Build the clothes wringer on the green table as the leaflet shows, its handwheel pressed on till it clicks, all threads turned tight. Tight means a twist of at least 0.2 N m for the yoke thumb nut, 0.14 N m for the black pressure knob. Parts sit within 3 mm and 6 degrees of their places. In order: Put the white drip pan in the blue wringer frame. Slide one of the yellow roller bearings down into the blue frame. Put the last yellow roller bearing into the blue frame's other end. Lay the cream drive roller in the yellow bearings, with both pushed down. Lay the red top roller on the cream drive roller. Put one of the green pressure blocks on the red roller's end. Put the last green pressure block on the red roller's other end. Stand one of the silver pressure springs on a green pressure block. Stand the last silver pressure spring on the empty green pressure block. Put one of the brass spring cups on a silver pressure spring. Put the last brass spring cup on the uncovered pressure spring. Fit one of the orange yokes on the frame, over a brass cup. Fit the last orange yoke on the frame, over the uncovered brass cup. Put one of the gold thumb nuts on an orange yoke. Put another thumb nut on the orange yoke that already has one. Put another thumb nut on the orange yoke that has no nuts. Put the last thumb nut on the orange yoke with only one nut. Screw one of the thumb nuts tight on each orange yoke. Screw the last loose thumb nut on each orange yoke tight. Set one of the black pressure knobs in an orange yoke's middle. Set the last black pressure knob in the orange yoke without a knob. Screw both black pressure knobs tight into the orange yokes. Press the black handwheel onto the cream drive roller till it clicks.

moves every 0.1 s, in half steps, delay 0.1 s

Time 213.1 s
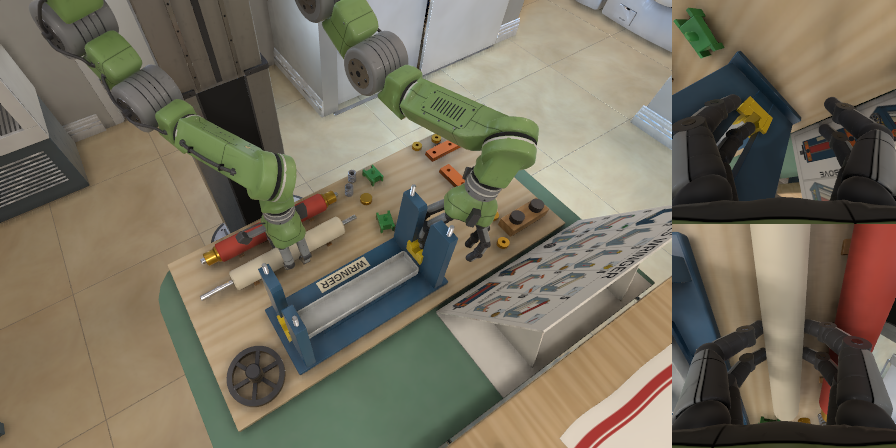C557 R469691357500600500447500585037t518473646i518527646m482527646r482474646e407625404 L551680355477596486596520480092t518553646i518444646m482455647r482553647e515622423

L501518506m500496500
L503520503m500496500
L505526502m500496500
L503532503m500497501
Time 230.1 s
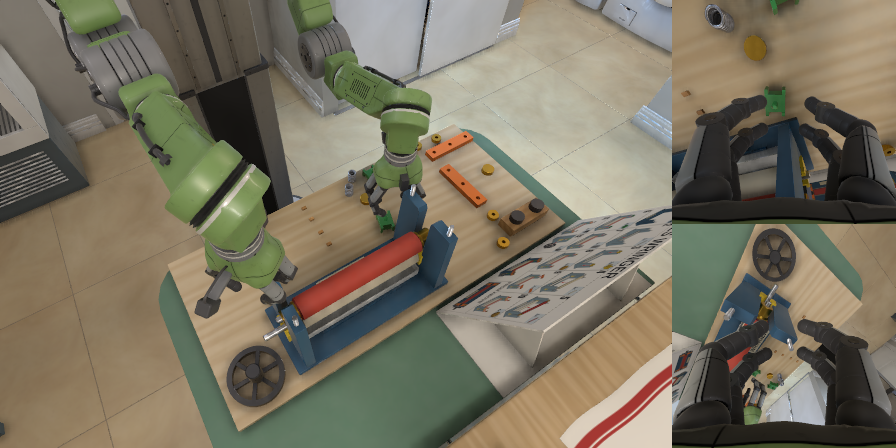C557 R462635312493599512405490529032t518476647i518524646m482524647r482476646e425586368 L524681379501600500598499520039t518529646i518474646m482474646r482526646e489632447

R411492471498462494500e458504499 L493502499
R410500473498460494500e458514503 Le501498497
R411500475495460493500
R412504477492462492500 L499500503
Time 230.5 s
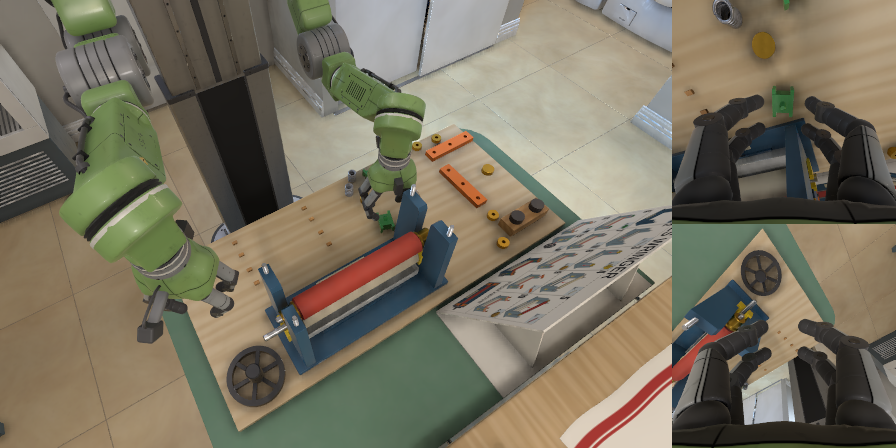C557 R443634305495600508400495501033t518475647i518524646m482524647r482476646e415589369 L523681379500600500598500520045t518531647i518470647m482469647r482530647e489632447

R412504477492462492500e460522508 Le501498497
R413502479492464492500e461520506
R417500479491466495500e466510506
R434496483492472497500e475500502
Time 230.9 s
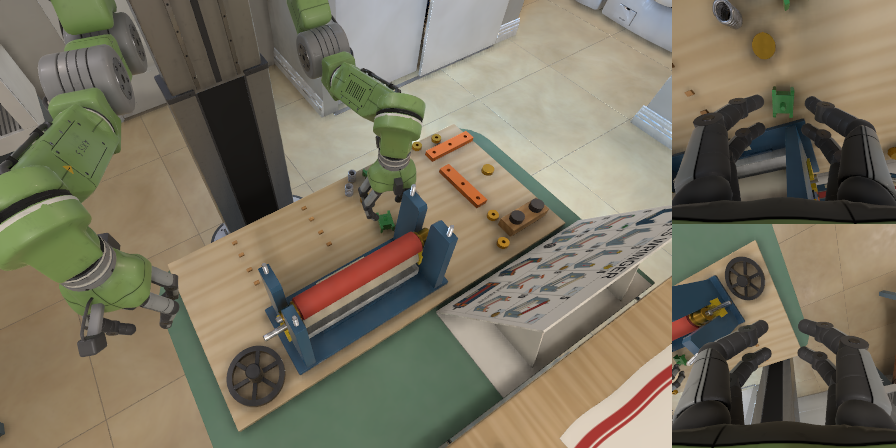C557 R425635300499600502403500475033t518475647i518524646m482524647r482476646e406592371 L523681379500600500598500520045t518531647i518470647m482469647r482530647e489631447

R455494487496480500500e483496496
R478496494498490501500e493496494
R494498501500496500500e498498496
R502500504e501500497
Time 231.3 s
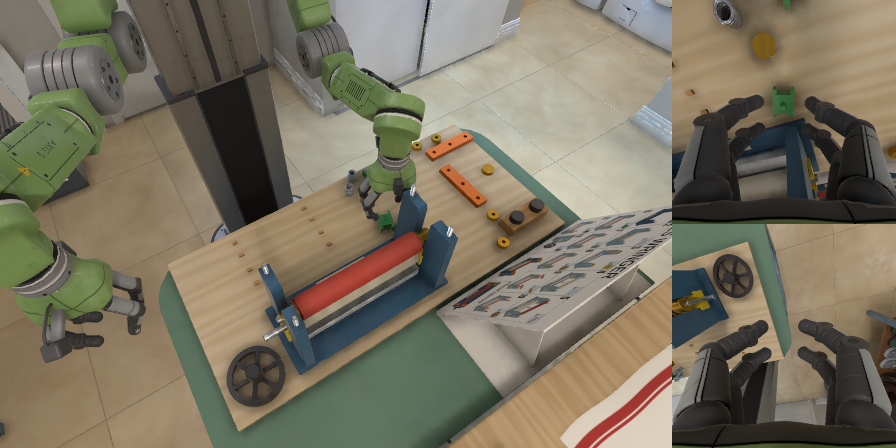C557 R418635298500600500406500466033t518475647i518524646m482524647r482476646e404592371 L523681379500600500598500520045t518531647i518470647m482469647r482530647e489631447

Re501500497
hold
hold
L500514500500498500500
L499532498
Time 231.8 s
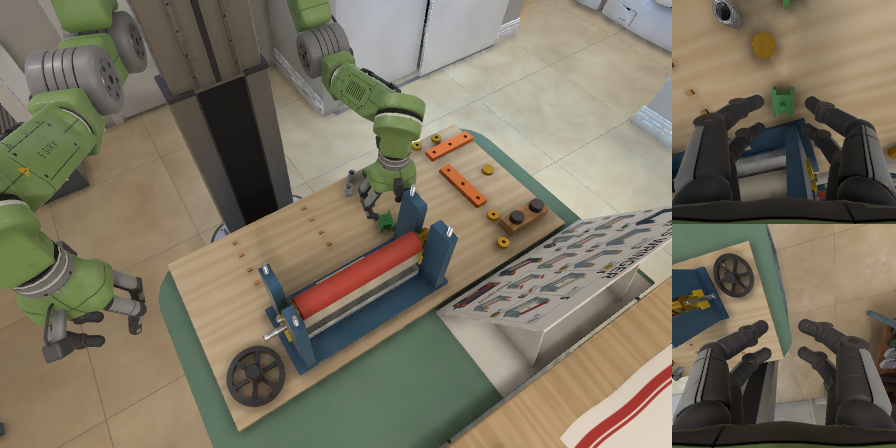C557 R419635298500600500406500466033t518475647i518524646m482524647r482476646e404592371 L523682379500600500598500521045t518531647i518470647m482469647r482530647e489632447

L499544498
L500546500500500500500
L499538503
L499524503t500497500i500504500m500503500r500497500
